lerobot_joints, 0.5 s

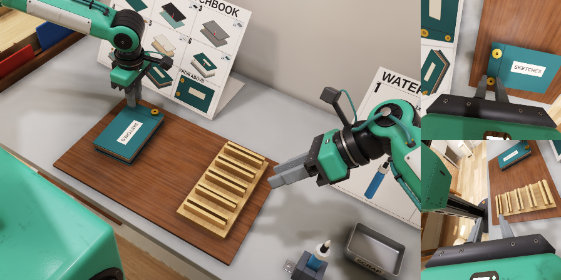R joints 110 62 -113 109 -35 76 -55, 465 -223 215, -39 62 -68, 91 15 -39, 36. L joints 100 44 -113 106 92 -73 160, 567 220 65, 0 0 -100, -99 -17 0, 18. Torso joints 559. Base. Camera 44 -311 771, 57 32 -76, 56 -83 7
{"right_j1.pos": 110.3, "right_j2.pos": 61.9, "right_j3.pos": -112.6, "right_j4.pos": 108.5, "right_j5.pos": -35.1, "right_j6.pos": 76.1, "right_j7.pos": -55.1, "right_grip.pos": 33, "left_j1.pos": 100.1, "left_j2.pos": 44.1, "left_j3.pos": -113.1, "left_j4.pos": 105.8, "left_j5.pos": 92.4, "left_j6.pos": -72.6, "left_j7.pos": 159.6, "left_grip.pos": 17, "t1.pos": 559.1, "forward.pos": 0.0, "left.pos": 0.0, "turn_left.pos": 0.0}

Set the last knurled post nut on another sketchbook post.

{"right_j1.pos": 110.3, "right_j2.pos": 61.8, "right_j3.pos": -112.6, "right_j4.pos": 108.4, "right_j5.pos": -35.0, "right_j6.pos": 76.2, "right_j7.pos": -55.1, "right_grip.pos": 33, "left_j1.pos": 99.4, "left_j2.pos": 44.0, "left_j3.pos": -113.2, "left_j4.pos": 105.6, "left_j5.pos": 91.8, "left_j6.pos": -72.1, "left_j7.pos": 159.7, "left_grip.pos": 14, "t1.pos": 559.0, "forward.pos": 0.0, "left.pos": 0.0, "turn_left.pos": 0.0}
